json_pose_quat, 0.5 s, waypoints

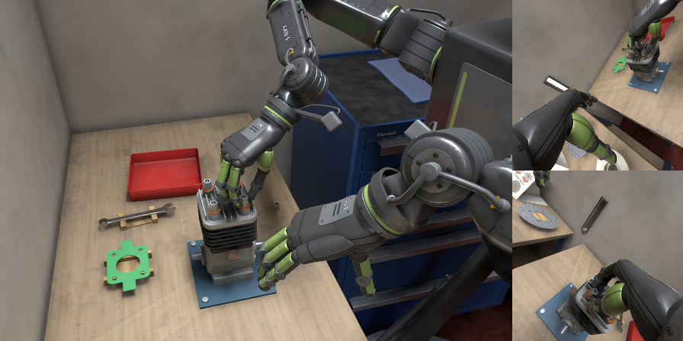R 448 -161 205, 15 3 -99, 97 19 16, 17, tips 15 31 124, 24 62 125, 6 63 125, -10 40 66, -21 39 59. L 453 111 277, 0 0 -100, -78 62 0, 96, tips 15 12 123, 21 -106 124, 4 -106 125, -13 -107 122, -28 -104 102. Base. Camera 667 438 706, -31 -76 -57, -93 38 0
{"right": {"position": [0.448, -0.161, 0.205], "rotation": [0.050, 0.635, 0.768, 0.059], "gripper": 0.017, "thumb": [0.015, 0.031, 0.124], "index": [0.024, 0.062, 0.125], "middle": [0.006, 0.063, 0.125], "ring": [-0.010, 0.040, 0.066], "little": [-0.021, 0.039, 0.059]}, "left": {"position": [0.453, 0.111, 0.277], "rotation": [0.000, 0.434, -0.901, -0.001], "gripper": 0.096, "thumb": [0.015, 0.012, 0.123], "index": [0.021, -0.106, 0.124], "middle": [0.004, -0.106, 0.125], "ring": [-0.013, -0.107, 0.122], "little": [-0.028, -0.104, 0.102]}, "base": [0.000, 0.000, 0.000]}

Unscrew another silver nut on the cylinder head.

{"right": {"position": [0.450, -0.158, 0.205], "rotation": [0.104, 0.932, 0.344, 0.039], "gripper": 0.016, "middle": [0.006, 0.062, 0.125]}, "left": {"position": [0.453, 0.113, 0.276]}}
